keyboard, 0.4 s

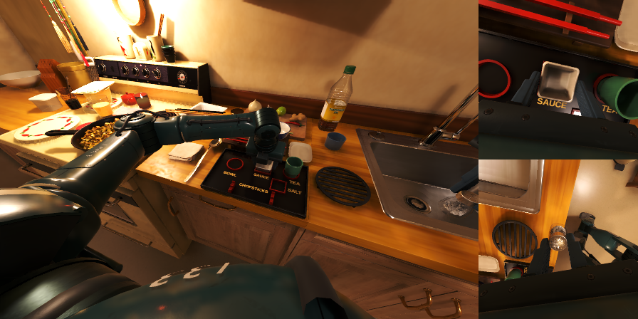R 410 235 165, 0 100 1, 8 1 -100, 28. L 91 394 415, 12 94 32, 94 0 -34, 59. Base. Head 20 42. Camera 421, 0 67 74, 100 0 0

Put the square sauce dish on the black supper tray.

R> x9 L> z8
